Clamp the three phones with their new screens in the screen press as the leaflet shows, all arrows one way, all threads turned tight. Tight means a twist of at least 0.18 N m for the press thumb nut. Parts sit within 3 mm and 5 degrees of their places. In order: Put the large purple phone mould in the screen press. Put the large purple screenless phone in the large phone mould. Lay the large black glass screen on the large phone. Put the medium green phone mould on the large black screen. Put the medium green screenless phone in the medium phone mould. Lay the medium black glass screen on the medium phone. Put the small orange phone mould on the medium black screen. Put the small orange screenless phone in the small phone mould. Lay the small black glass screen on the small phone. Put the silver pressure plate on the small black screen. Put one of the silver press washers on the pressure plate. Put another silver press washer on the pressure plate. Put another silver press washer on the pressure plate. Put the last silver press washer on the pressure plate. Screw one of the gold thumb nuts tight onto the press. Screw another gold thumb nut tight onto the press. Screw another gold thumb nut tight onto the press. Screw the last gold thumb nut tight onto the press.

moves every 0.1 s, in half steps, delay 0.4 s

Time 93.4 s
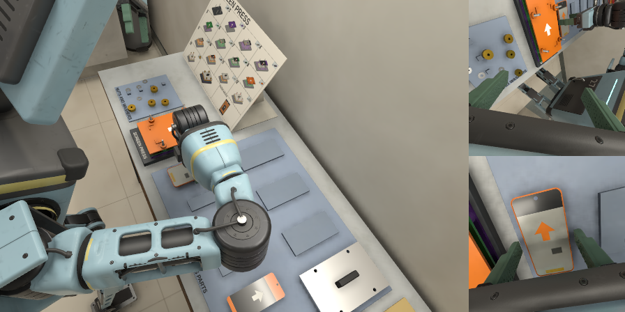C557 R487693364500600501546500411078e513624293 L441643444515566427487428432110e359622466

hold
R500500500500500500497
hold
R500500500500500500497
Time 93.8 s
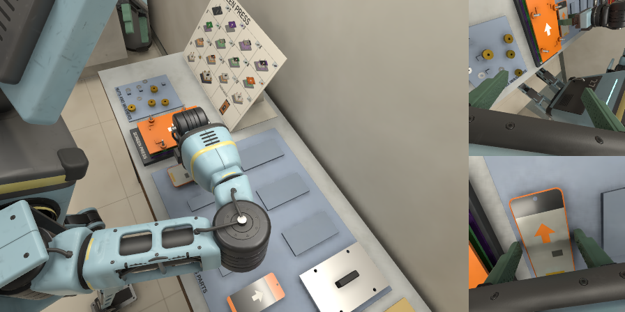C557 R487694364500600501546501411075e514625293 L441643444515566427487428432110e359622466

hold
R500500500500500500497
hold
R500500500500500500497
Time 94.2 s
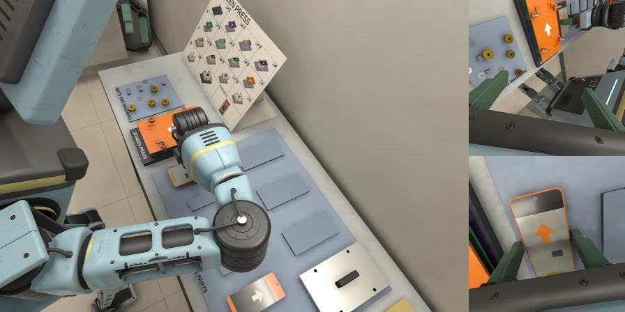C557 R487694364500600501546501411069e514625293 L441643444515566427487428432110e359622466

hold
R500500500500500500497
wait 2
R500490500
R500478500
R498456501
R497440505e496462501
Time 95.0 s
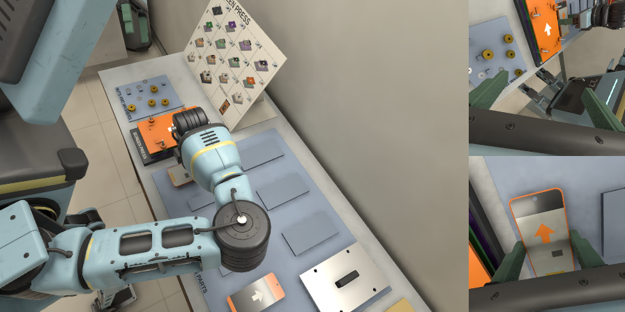C557 R487694364500600501546500411066e514625293 L441643444515566427487428432110e359622466

R493436517
R487442530
R477456547
R469464565
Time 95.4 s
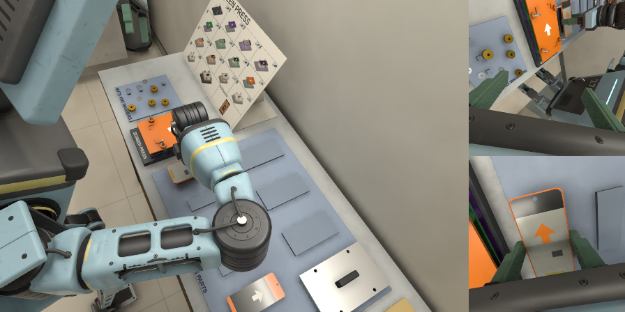C557 R487687364500600501546501411066e513622292 L441643444515566427487428432110e359622466

R462474578
R458482585500502500500
R459490584
R464500571
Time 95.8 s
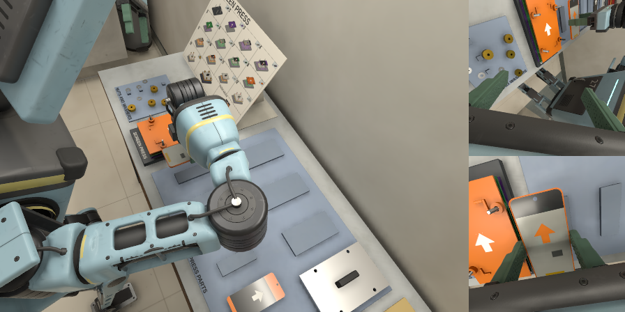C557 R483676372500600501546501411066e511615298 L441643444515566427488428432110e359622466

R474512555
R482522540
R489532523
R494536511
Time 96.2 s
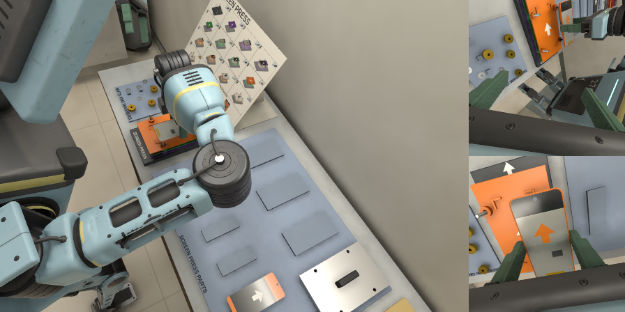C557 R474673391500600500545500411066e503614320 L441643444515566427487428432110e359622466

R500532503e498510507
R500520500
R500508500
hold
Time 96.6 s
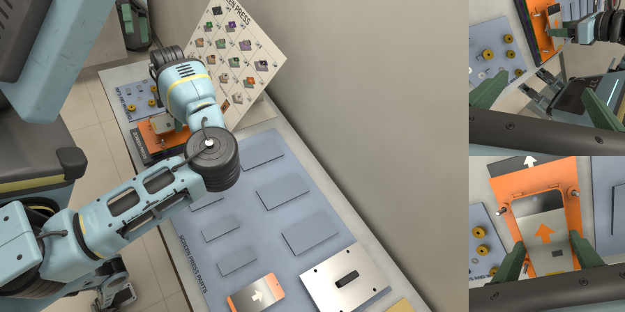C557 R471678397500600500545500411066e500617326 L441643444515566427487428432110e359622466

hold
hold
R499500498
R499504498
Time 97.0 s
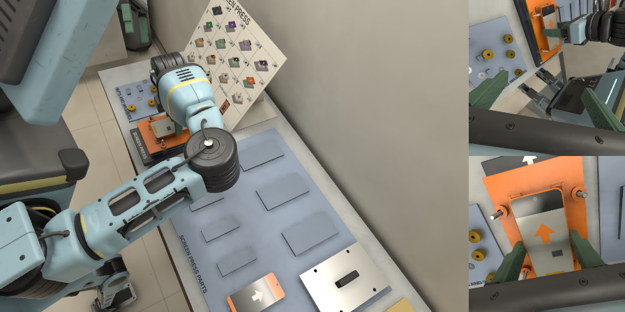C557 R471682397500600501545501411066e500619326 L441643444516566427487428432110e359623466

R499508498
R500510500
R500510500
R500508500
R500506500
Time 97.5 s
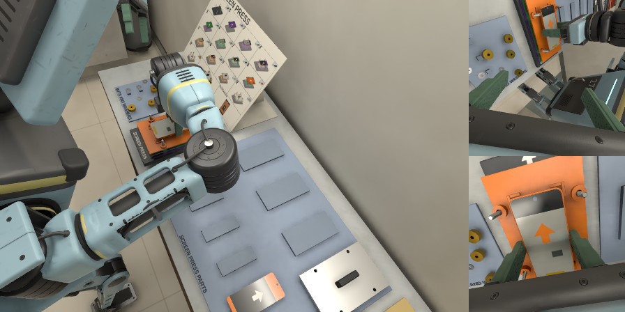C557 R471683397500600501545500411066e500619326 L441643444515566427487428432110e359623466

hold
hold
hold
R499500498500500500512
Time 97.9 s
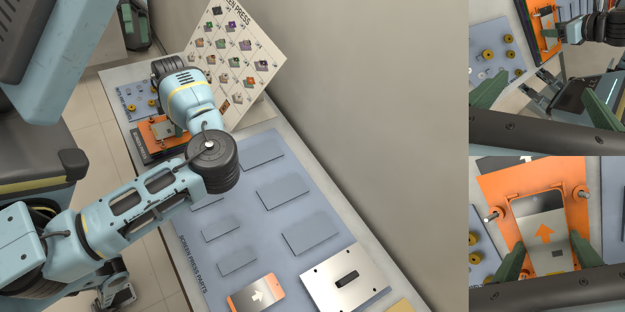C557 R471685397500600501545500411066e500620326 L441643444515566427487428432110e359623466

hold
hold
hold
R502496499
R503488497
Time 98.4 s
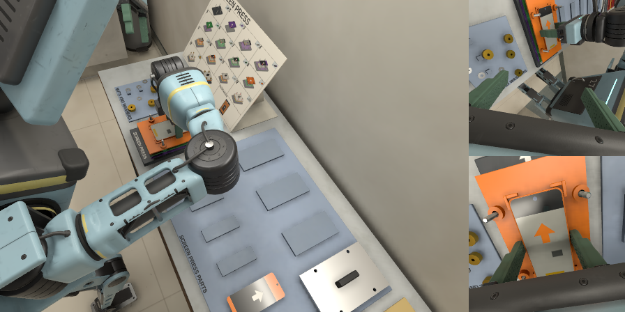C557 R471685397500600501545501411076e500620326 L441643444515566427487428432110e359623466

R506476489
R513466475
R523468456500500500496
R531478438
R542488423
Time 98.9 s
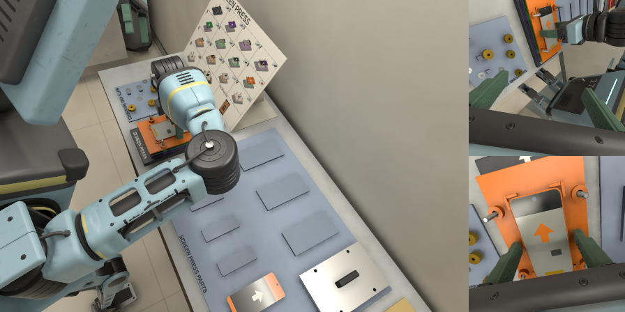C557 R471684397500600501545501411078e500620326 L441643444515566427487428432110e359623466

R547498414
R548504407
R549506404e526502397
R551506404e518498396
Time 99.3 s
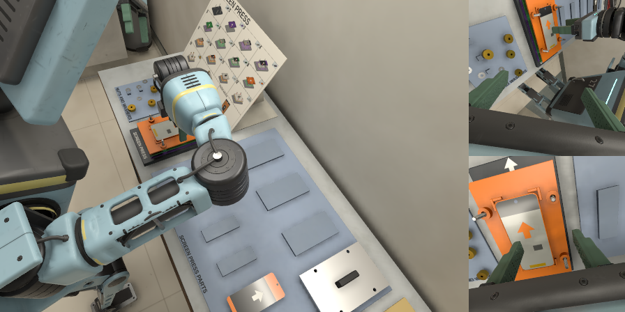C557 R477678386500600501545501411074e507616312 L441643444516566427487428432110e359623466

R550506405
R550506405
R550506405498498501500
R550506405
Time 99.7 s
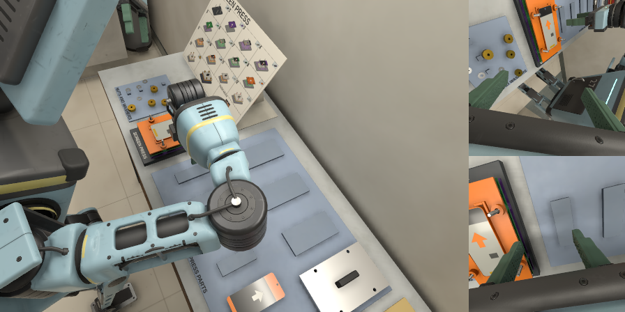C557 R487678366500600501545501411074e513616290 L441643444516566427487428432110e359622466

R550506405
R550506405e477512398
R550504405e469512402
R548504407e465514406
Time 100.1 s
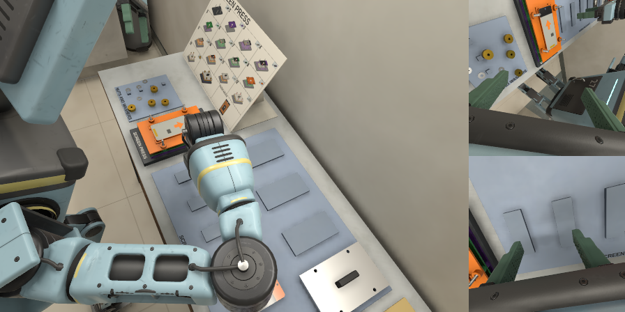C557 R497679348500600501546501411074e513618272 L441643444516566427487428432110e359622466

R550506405e462518411
R550506405e457518418
R550506405e455518428
R550504405e452516433
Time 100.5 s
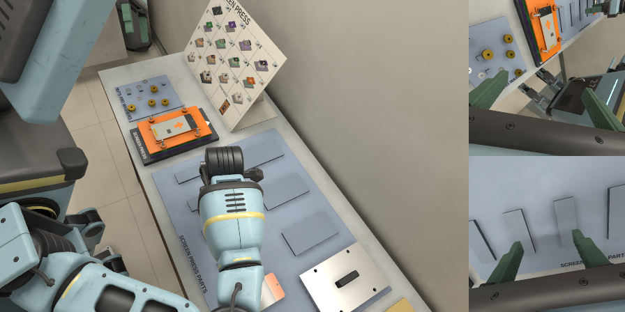C557 R509681325500600501546501411074e506622245 L441643444516566427487428432110e359622466

R550504405
R550506408
R548506412
R540504427
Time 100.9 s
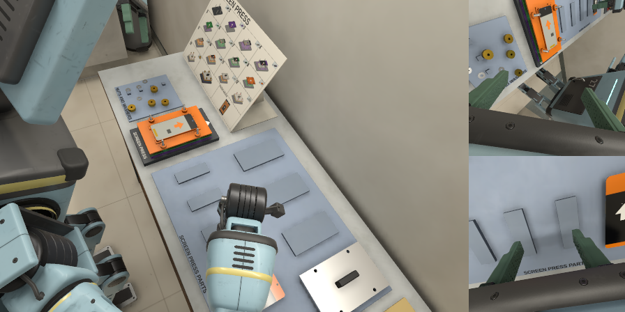C557 R519682304500600501546501411074e496626228 L441643444516566427487428432110e359622466

R527502449
R515502471499498498500
hold
hold
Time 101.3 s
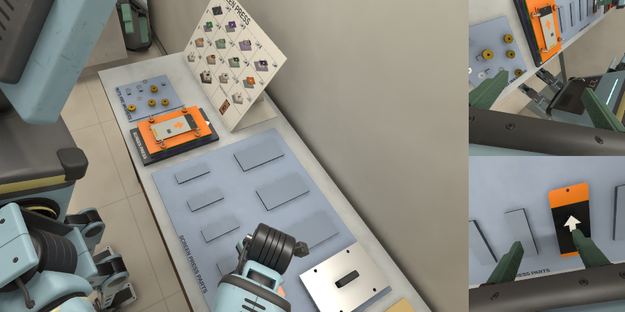C557 R528683287500600501546501411074e489629220 L441643444516566427487428432110e359622466

hold
hold
R500508500
R500518497500502500500
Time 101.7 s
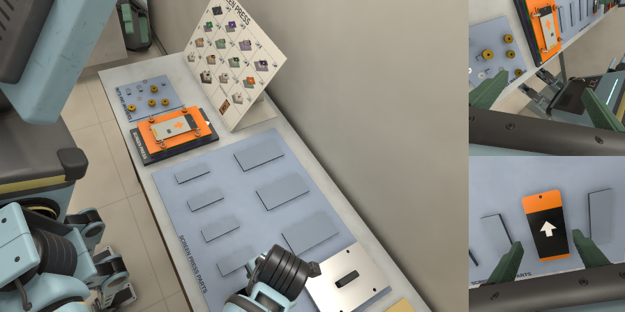C557 R532684279500600500547500412074e486630217 L441643444516566427487428432110e359622466

R499532496
R498540494
R497538497
R499530498
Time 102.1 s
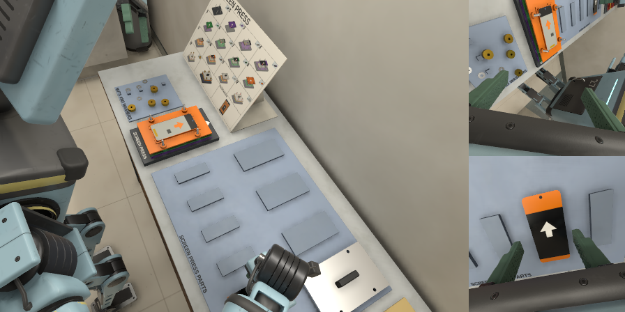C557 R532685279500600500547500412074e486630217 L441643444516566427487428432110e359622466

R500520500
R500510500
hold
R500500500
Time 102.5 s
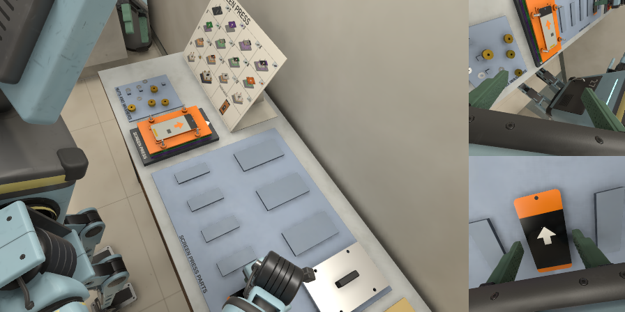C557 R532692278500600500546500411074e485631217 L441643444515566427487428432110e359622466

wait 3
R500502500
hold
hold
R500500500500500500497
R500500500500500500496
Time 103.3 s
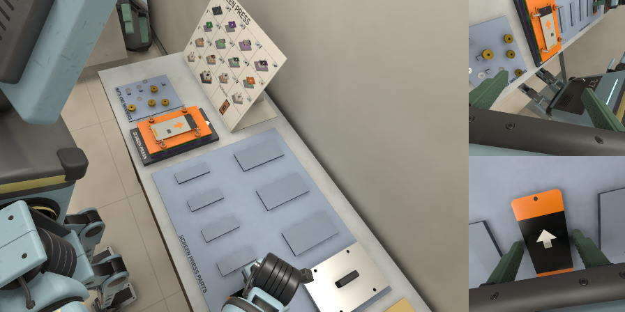C557 R532694278500600500546500411074e485631217 L441643444515566427487428432110e359622466

hold
R500500500500500500497
hold
R500498500500500500497
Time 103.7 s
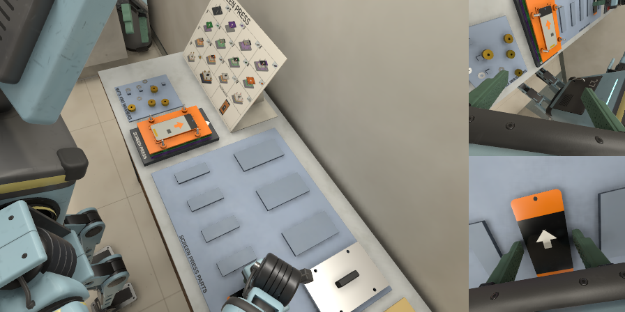C557 R532695278500600500546500411070e485631217 L441643444515566427487428432110e359622466

hold
R500500500500500500497
hold
hold
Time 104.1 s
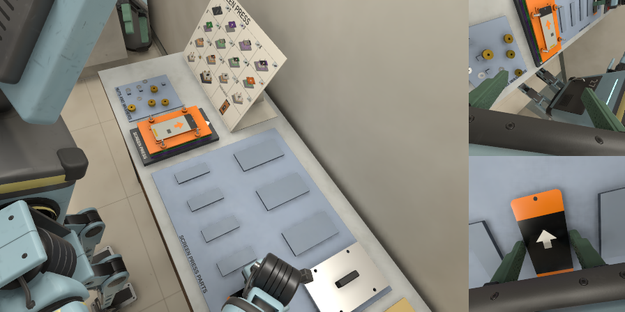C557 R532695278500600500546500411064e485631217 L441643444515566427487428432110e359622466

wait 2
R498492504
R495482510
R489470523
R479462537
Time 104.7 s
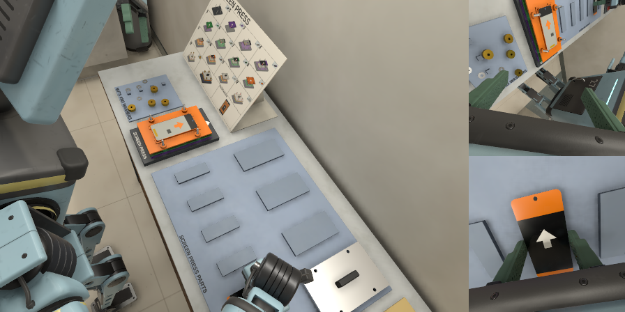C557 R532694278500600500546500411062e485631217 L441643444516566427487428432110e359622466

R471464555
R463474573
R458482585e544484544
R452486590e548480554
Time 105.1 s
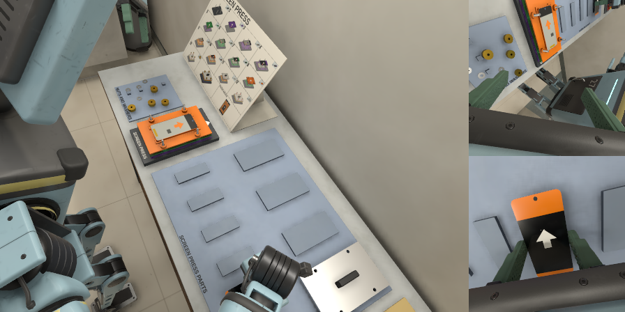C557 R529689283500600500546500411062e487630219 L441643444515566427487428432110e359622466

R452486593e550478563
R450488595e551478570
R450486595e548480575
R452486593e543480582
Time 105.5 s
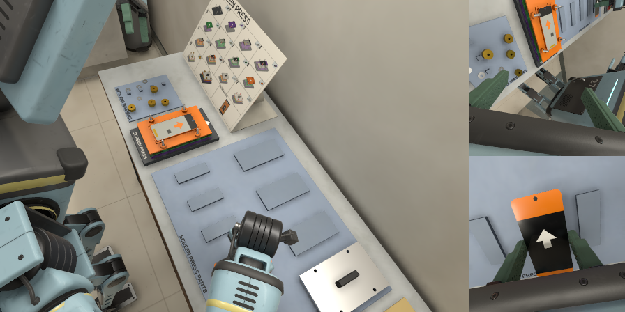C557 R522684298500600500546500411062e493628225 L441643444516566427487428432110e359622466

R452488593e540478588
R453486595e535476594
R453486595e529478600
R452486593e522480603
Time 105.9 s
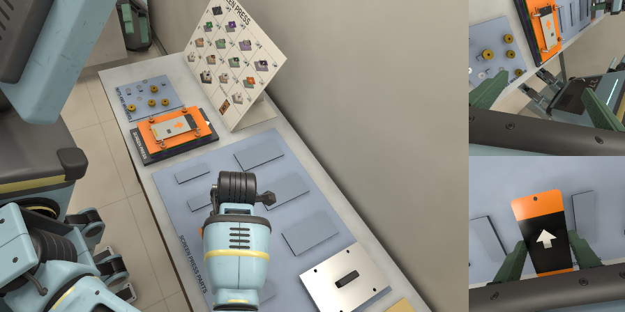C557 R511681318500600500546500411062e503624239 L441643444515566427488428432110e359622466

R450488595
R450488595
R452488593
R453486595
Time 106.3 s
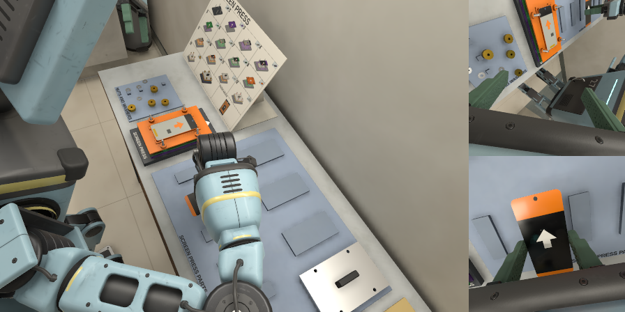C557 R501679339500600500546500411062e511619260 L441643444515566427487428432110e359622466

R453486595500502500500e486484603
R450488595e478484605
R452488593e472490599
R453490592e467492593
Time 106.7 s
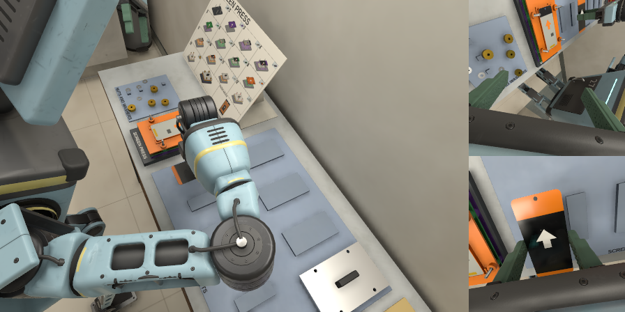C557 R489675362500600500546500411062e513615289 L441643444515566427487428432110e359623466

R456492586
R461498577503500500500
R468512560
R477522544
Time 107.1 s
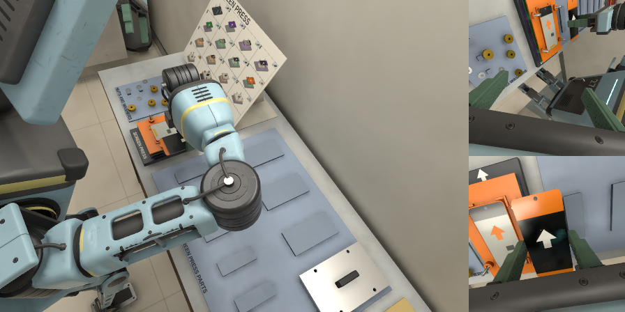C557 R479673382500600499545500411062e507613311 L441643444515566427488428432110e359623466

R487532525
R495538512
R500532503
R500522500
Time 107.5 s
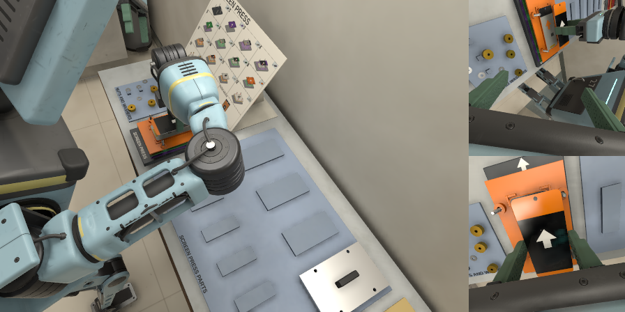C557 R472674395500600500545500411062e501613322 L441643444515566427487428432110e359623466

R500510500
hold
hold
R500502500
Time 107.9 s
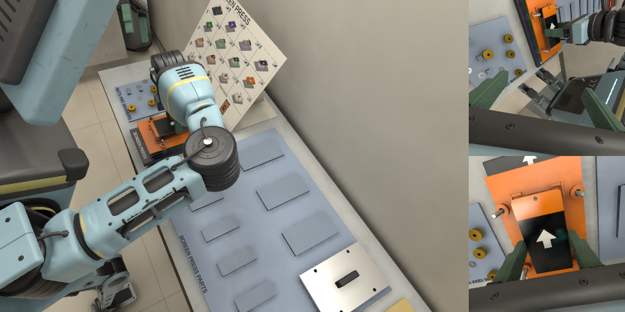C557 R471681397500600501545501411062e500618326 L441643444515566427487428432110e359623466

R500504500
R499506498
R499506498
R500506500
R500504500
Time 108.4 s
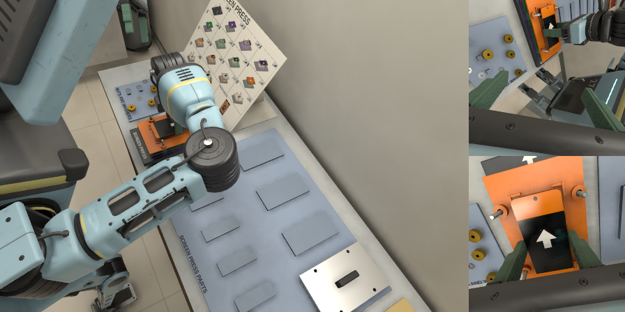C557 R471682397500600501545501411062e500618326 L441643444515566427487428432110e359623466

R500502500
hold
hold
R500500500500500500512
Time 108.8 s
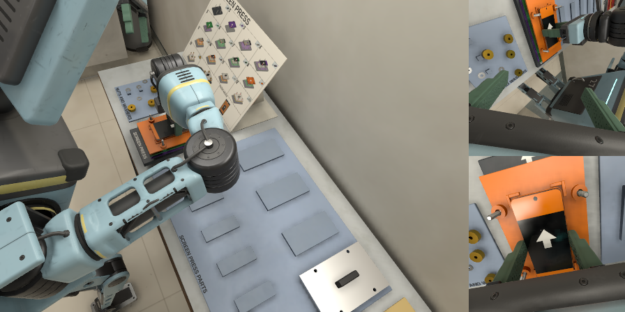C557 R471684397500600501545501411062e500619326 L441643444515566427487428432110e359623466

hold
hold
hold
R503496497
R506490495
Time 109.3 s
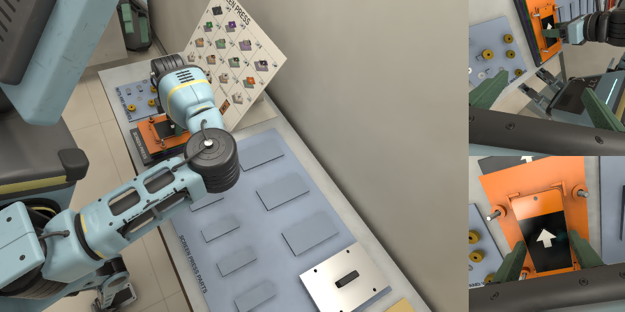C557 R471684397500600501545501411074e500619326 L441643444516566427487428432110e359623466

R515480487
R526472475
R542472460500500500497
R557482447500500500496
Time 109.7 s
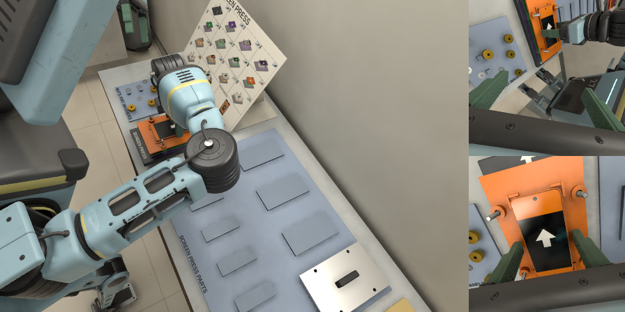C557 R471683397500600501545501411074e500618326 L441643444515566427487428432110e359623466

R569492436
R575498431500500500497
R577502427e527498415
R578504426498500501497
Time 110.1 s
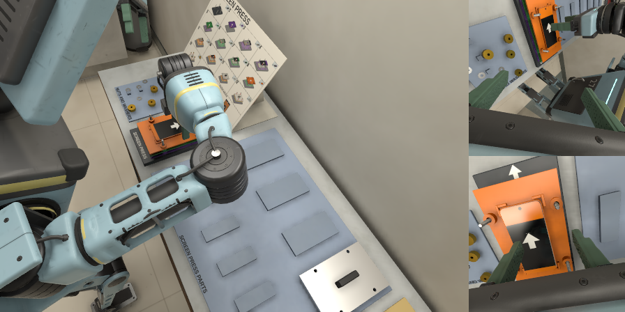C557 R480678389500600501545501411070e505616316 L441643444516566427487428432110e359623466

R580502427
R580504427499500498497
R578504426
R578502426500500500497
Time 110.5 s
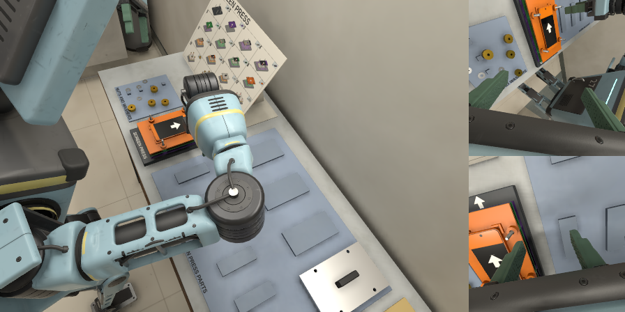C557 R496678373500600501545501411064e512616298 L441643444516566427487428432110e359623466

R580502427e500504428
R580502427500500500497
R578502428
R578504426499500498497
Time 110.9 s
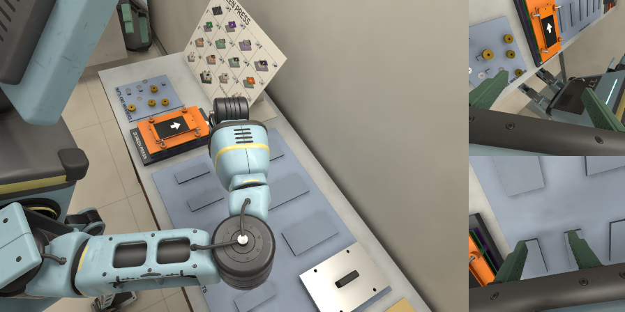C557 R513678357500600501545501411058e514619280 L441643444516566427487428432110e359623466

R580504427
R580504427500500500497
R580502427e491502460
R580502427499500498497
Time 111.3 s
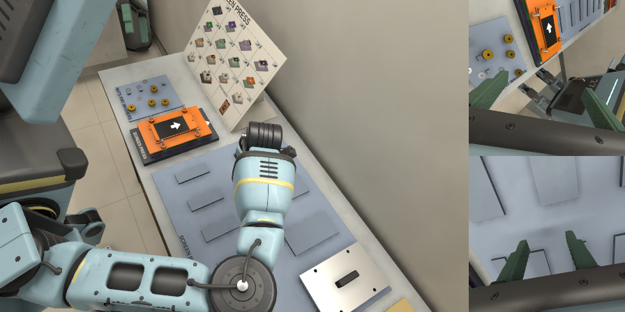C557 R528679343500600501545501411052e513620269 L441643444516566427487428432110e359622466

R578502428
R580504427500500500497
R580504427500500500500
R580502427499500498497
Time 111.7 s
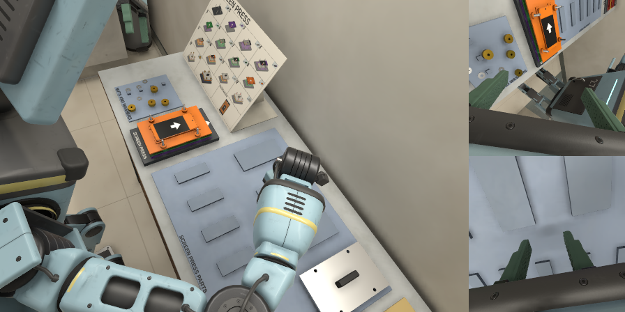C557 R548680325500600501546501411046e511622257 L441643444515566427488428432110e359623466

R580502427499500498500
R580502427500500500497
R577504430e506498524
R575504431499500498497
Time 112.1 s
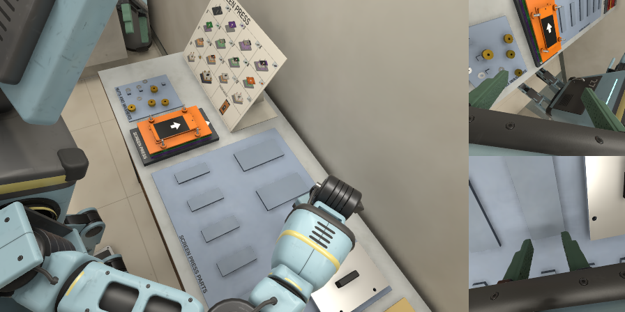C557 R565680309500600500546500411040e510624255 L441643444516566427487428432110e359623466

R563502444
R544502462
R525500480
hold
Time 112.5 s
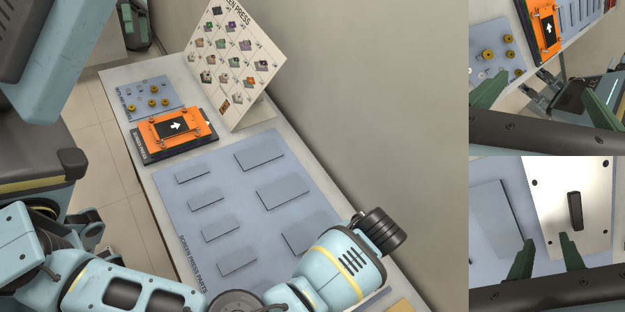C557 R581681293499600500546501411034e512624260 L441643444516566427487428432110e359622466

hold
hold
hold
R504508502
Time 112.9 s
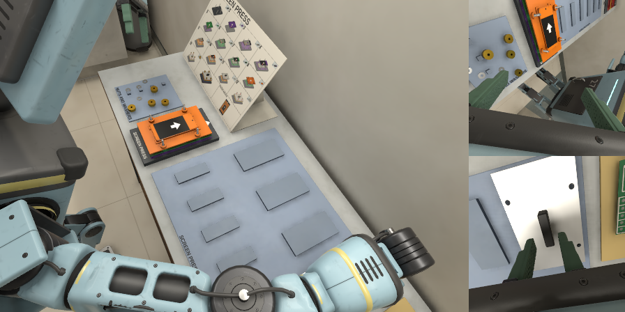C557 R587681287500600500546500411034e513625266 L441643444515566427488428432110e359622466

R505516503
R505528503
R505536503
R504536502
R501530502502498499500
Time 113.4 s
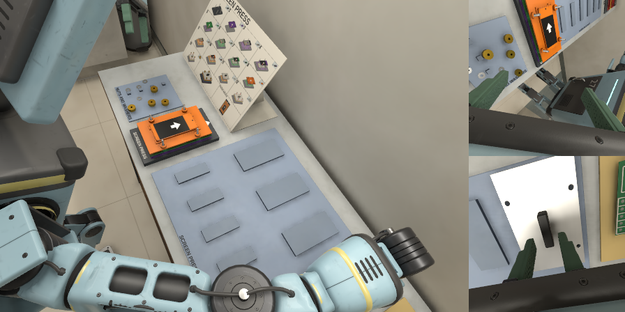C557 R587682287500600500546500411034e513626267 L441643444516566427487428432110e359622466

R500518500
R499510498500500500500
hold
hold
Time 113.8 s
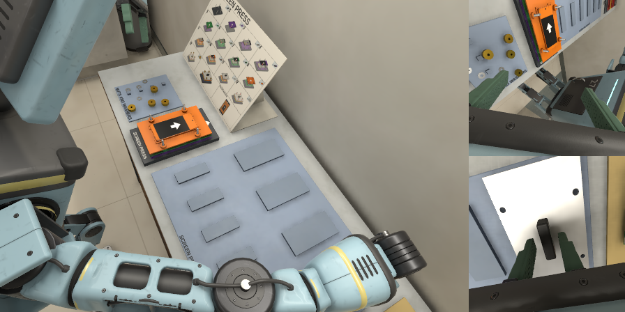C557 R589689288500600500546500411034e514630269 L441643444515566427487428432110e359622466

R500500500500500500466
hold
hold
hold
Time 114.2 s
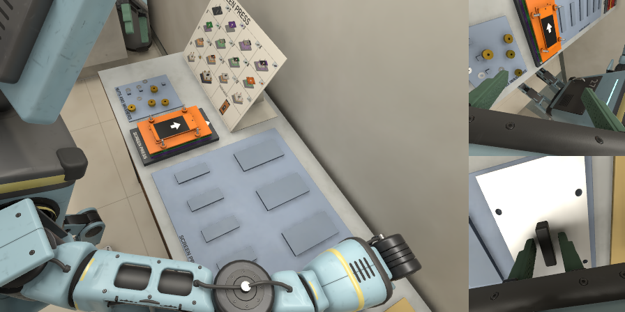C557 R588691288500600500546500411034e514630269 L441643444515566427487428432110e359622466

hold
hold
R498492501
R492482507
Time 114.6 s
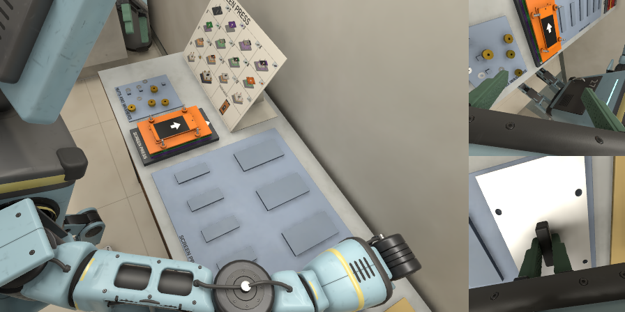C557 R588691288500600500546500411016e514630269 L441643444515566427487428432110e359622466

R482466519
R468458528
R452458542
R438466554
R429476565
R425484569
